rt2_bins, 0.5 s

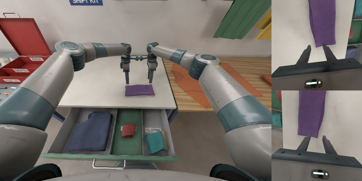R 735 -122 251, -15 -2 -99, 99 7 -15, 54. L 724 71 251, -15 -1 -99, -99 -7 15, 53. Base. Head 0 49. Camera 136 0 797, 66 0 -75, 0 -100 0

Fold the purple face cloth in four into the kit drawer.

0 107 104 168 130 105 128 116 103 152 168 131 105 128 115 128 128 128 128 128
